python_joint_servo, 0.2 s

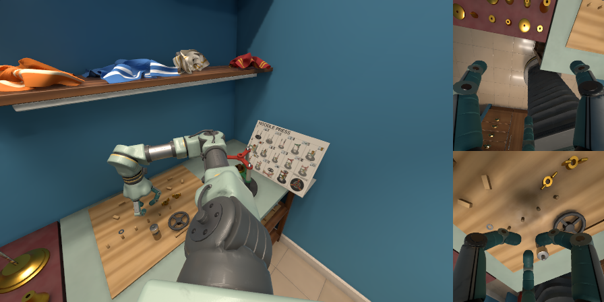R joints 53 78 -56 108 -133 109 8, 393 -465 110, 0 0 -100, -97 25 0, 27, tips 0 -22 132, 18 11 132, -18 10 132. L joints 111 9 -89 90 -108 116 -46, 452 -29 325, 0 0 -100, 0 -100 0, 142, tips 0 82 147, 71 -41 147, -71 -41 147. Torso joints 377. Base. Head -84 32. Camera 35 -92 633, 9 -84 -53, -99 -10 0
right.servo_j([0.920, 1.358, -0.974, 1.891, -2.322, 1.909, 0.133])
right.gripper.move(0.027)
right.move_thumb(0.000, -0.022, 0.132)
right.move_index(0.018, 0.011, 0.132)
right.move_middle(-0.018, 0.010, 0.132)
left.servo_j([1.934, 0.156, -1.548, 1.572, -1.886, 2.020, -0.808])
left.gripper.move(0.142)
left.move_thumb(0.000, 0.082, 0.147)
left.move_index(0.071, -0.041, 0.147)
left.move_middle(-0.071, -0.041, 0.147)
torso.move(0.377)
base.move(0.000, 0.000, 0.000)
head.move(-1.466, 0.560)

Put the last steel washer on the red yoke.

right.servo_j([1.009, 1.145, -1.066, 1.698, -2.417, 1.929, 0.164])
right.move_index(0.018, 0.010, 0.132)
right.move_middle(-0.019, 0.010, 0.132)
left.servo_j([1.933, 0.156, -1.547, 1.574, -1.886, 2.020, -0.806])
